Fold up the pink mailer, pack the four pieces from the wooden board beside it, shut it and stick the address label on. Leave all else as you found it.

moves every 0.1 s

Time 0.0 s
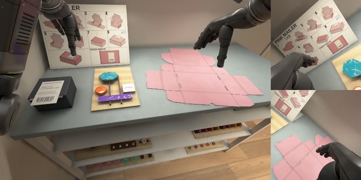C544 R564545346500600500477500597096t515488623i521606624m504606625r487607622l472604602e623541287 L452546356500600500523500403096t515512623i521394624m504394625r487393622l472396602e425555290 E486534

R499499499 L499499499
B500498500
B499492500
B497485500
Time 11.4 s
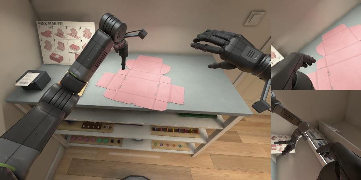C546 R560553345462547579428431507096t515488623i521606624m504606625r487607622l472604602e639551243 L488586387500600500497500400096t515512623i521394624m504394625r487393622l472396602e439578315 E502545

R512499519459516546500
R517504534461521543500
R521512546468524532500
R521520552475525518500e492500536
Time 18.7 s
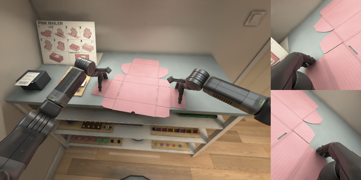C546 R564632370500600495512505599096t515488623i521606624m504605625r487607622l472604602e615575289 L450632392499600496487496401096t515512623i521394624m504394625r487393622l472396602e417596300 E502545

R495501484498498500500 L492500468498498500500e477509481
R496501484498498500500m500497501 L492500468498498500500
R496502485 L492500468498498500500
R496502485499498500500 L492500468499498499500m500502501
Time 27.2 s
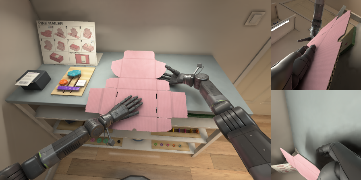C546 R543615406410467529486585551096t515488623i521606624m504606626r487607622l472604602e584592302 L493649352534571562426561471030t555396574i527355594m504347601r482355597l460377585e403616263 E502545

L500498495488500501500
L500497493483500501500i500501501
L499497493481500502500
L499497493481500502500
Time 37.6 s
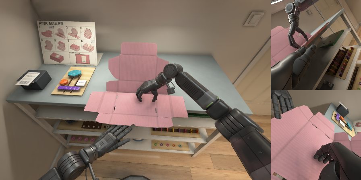C546 R518632362500600501400500506057t516511624i521581625m504583625r487585622l473587609e586593301 L482650307531590531438544435029t556396574i527357597m504347602r483357600l460379588e397615223 E502545

Rt498496501m499502501 L500470510498500503500l500501501e502504513
Ri500506501m499503501 L500472515498500503500m500499499r499496496
Ri500506501 L501475519498500502500r499495495l500497497
Rt497495500i501506500m500503501 L501478523498500502500r499492491
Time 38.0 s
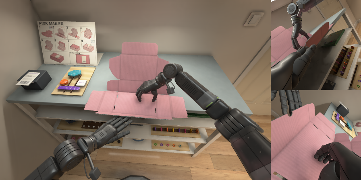C546 R518632362500600501400500506058t516511625i520584626m503584625r487585622l473587609e586593302 L481639312526593527436538433028t556396574i527357597m505349604r483361604l461381590e398617231 E502545

L502481526498500503500m500497497r499491490
L502486529498500503500m500497497r498490488l500500499
Rt498495500i500499500m501502501 L503492530497500503500l500500499
Rt498495500i500497500 L502498529497499503500m500501500r496493490l500501500
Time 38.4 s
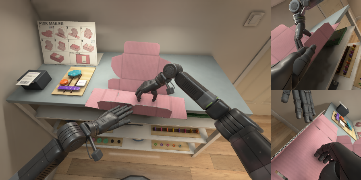C546 R518632362500600501400500506061t515510625i521588625m503585625r487585622l473587609e586593302 L482634322523595523434532432030t556396574i527357597m505345601r485355598l461380588e400618245 E502545

Ri500496500m502502501 L501503527497499503500m500501501r496495493l499498497
L501507523497500503500r495495493l499497496
Rt498494500i500497500 L501510519497500502500r495496494
Ri499497500 L501509513r495497495
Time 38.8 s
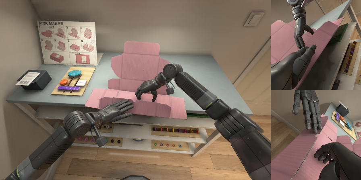C546 R518632362500600501400500507060t515510625i521586625m504585625r487585622l473587609e586593301 L482635330519596520433528431030t556396574i527357597m505346601r483351593l461380588e402619254 E502545

Lm499501501r496498496
Rm501501501 L501503503499499501500
Ri500498500 Lr497499498
Lr497500498
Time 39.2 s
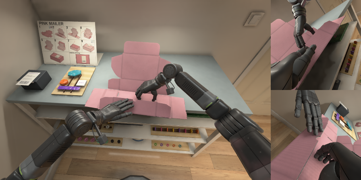C546 R518632362500600501400500506059t515510624i521584625m504585625r487585622l473587609e586593301 L482636331519596520433528431029t556396574i527357597m505347602r481351593l460379588e403619255 E502545

Rt499494499 Lm498500500r497500498
Lr498500498
Lm497500500r498500498
Rt499494500 L499501497499499500500r498500498
Ri500499501 L499496489500499499500r498500497
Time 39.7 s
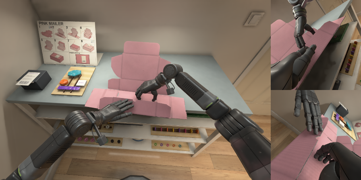C546 R518632362499600501400499506060t515509624i521584625m504585625r487585622l473587609e586593301 L482635330520596521434529431030t556396574i527357597m503346602r481352594l460379588e402619254 E502545

Rt499494501 L499494482501499498500
L500495478501499498500r499499495
Rm500501501 L499490479501500498500m501500500r499502500
L497479483501500498500m502500500r500502503
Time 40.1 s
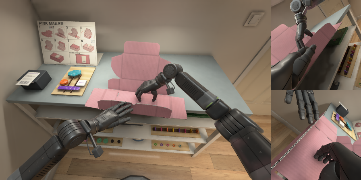C546 R518632362499600501400499506060t515509625i521583626m505584626r487585622l473587609e586593301 L481631322523594524435533432029t556396574i527357597m503347602r480352590l460379588e400618246 E502545

Ri501500500 L493468491r501502504
L490462497r502502505
Rm499501501 L492469501r502502505
Rt500494500 L497484502r501501503
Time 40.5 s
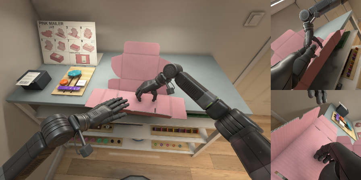C546 R518632362499600501400499506060t515509625i521583626m505584626r487585622l473587609e586593301 L478619320523594524435534432029t556396574i527357597m504347602r482354595l460379588e394614249 E502545

Ri501501500 Lr501501502l500501501
Ll500498497
Lr500501501
Ri500501499m499502500
hold
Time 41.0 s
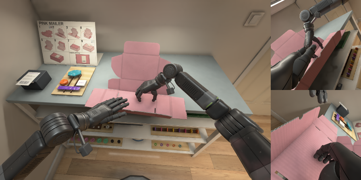C546 R518632362500600501400500506060t514509625i522584625m504584625r487585622l473587609e586593301 L478618320523594524435534432029t556396574i527357597m504347602r482355597l461379588e394614250 E502545

L502501502
Rt501495500 L502501504
Rm500502501
L502500503
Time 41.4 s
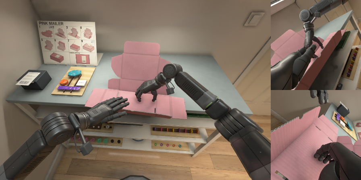C546 R518632362500600501400500506060t514509624i521585625m504585625r487585622l473587609e586593301 L478618320523594524435534432029t556396574i527357597m504347602r482355597l461379588e395614250 E502545

Ri499500501
Rt501494500
Rm500501501
Rm500501501 Lt503502501i500501501
Rt502494500 Lt518518511i498509510m500507506r500502502l500501500
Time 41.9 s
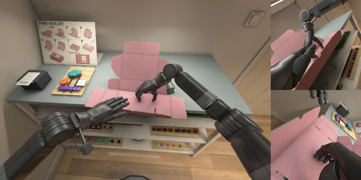C546 R518632362500600501400500506060t514509624i521584626m504585625r487585622l473587609e586593301 L478618320523594524435534432030t557396574i527357597m504347602r482355597l461379588e395614250 E502545

Lt521546529i497518517m500517514r502510510l501501501
Lt501574543i496528521m500533519r503521517l505506506
Lt458589540i496526517m500536516r504525517l508509508
Lt445571522m499523509r503527514l508511509
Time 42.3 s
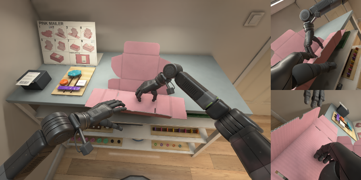C546 R518632362499600501400499506060t514509624i521584626m504584625r487585622l473587609e586593301 L478618320523594524435534432072t563468619i522384620m504379622r485375614l466387596e395614250 E502545

Lt457542505i499510504m500514503r502517508l506508506
Rt503495500 Lt478518497i500505502m500507501r501510504
Lt489508497
Ri499500499
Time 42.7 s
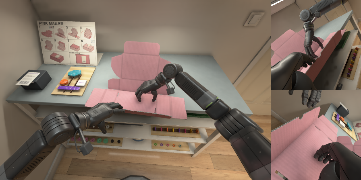C546 R518632362499600501400499506060t514509624i521584626m504584625r487585622l473587609e586593301 L478618320523594524435534432096t518510624i521394624m504393625r487393622l472398604e395614250 E502545

hold
hold
Rt503495500i501500500m500501501
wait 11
Rm499501501
hold
Rm499501502
L503499504499499501500t500498501i500502501m500503500r500503500l499499499
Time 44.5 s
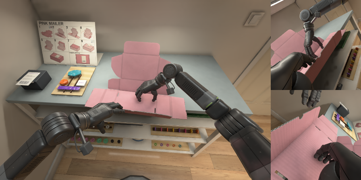C546 R518632362500600501400500506060t515509624i521584625m504584625r487585622l473587609e586593301 L478618320523594524435534432096t515512622i521394624m504394625r487393622l473398604e395614250 E502545

Rt503496501 L506497509498496502500
L508495513496494502500t500495502i500505501m500505500r500504500l499500500
L509494514496494503500m500503500
Rt503496500m499502501 L508494514496494503500t500495501i500505500m500505500r500504500l499500500
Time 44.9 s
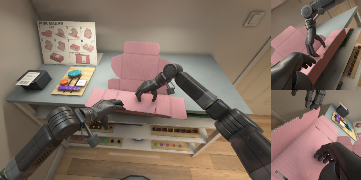C546 R518632362499600501400499505060t515509625i521584625m504584626r487585622l473587609e586593301 L480617324520596522439530427096t515509624i521399625m504398625r487397622l473401605e401617258 E502545

L508495514496493503500t500489502i500504501m500502500
L508495515496493503500t500499500i500502500m500502500r500501500l500502501
L508494515496494503500t500499500i500501500m500501500r500504500
L508494514496494503500t500490501i500507501m500505500r500506500l500502501
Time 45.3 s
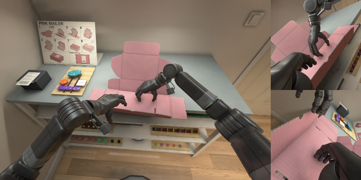C546 R518632362499600501400499505060t515509624i521584625m504585626r487585622l473587609e586593301 L483615330514598517445522419086t515503625i521403626m504401625r487401622l472404607e409618268 E502545

L508495514496494503500t500501499i500501500m500502500r500501500
L509495514496494503500t500500499i500503500m500505500r500504500l500503501
Rm499501501 L508494514496493503500t500502498i500501499m500505500r500505500
L508495514496493502500t500498499i500502499m500505500r500504500l500503501
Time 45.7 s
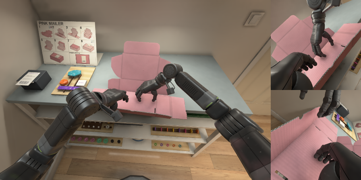C546 R518632362499600501400499505060t515509624i521584625m504584626r487585622l473587609e586593301 L485613334509599513451516414080t515501625i521406626m504406625r487405622l472407608e417617278 E502545

L508497514496494502500t500496500i500503500m500505500r500505500l500502501
L508505513497495503500t500494500i500505500m500505500r500505500l500504501
Rm499501500 L507515512498495503500i500503500m500501500l500503501
L505523513498496502500t501481500i500509500m500504500
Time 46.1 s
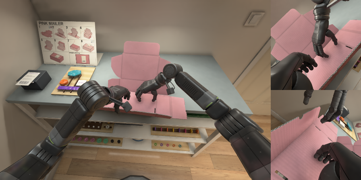C546 R518632362499600501400499505060t515509624i521584625m504585625r487585622l473587609e586593301 L488614340504600509459509409068t515495624i521412625m504412625r488413622l472411609e422617283 E502545

L504524515t500498500i500501500m500501500
L504520519i500501500
L504514522t500507500i500498500
Ri500500501 L504512519t500504500
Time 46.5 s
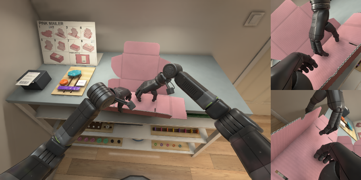C546 R518632362500600501400500505060t515510624i521584625m504585625r487585622l473587609e586593301 L489622346503600507461508408063t515492624i521414625m504413625r488413622l472411609e424618282 E502545

Rm499500501 L502517512
L501522506
Ri499501500 L500525502
L500523501t499498500
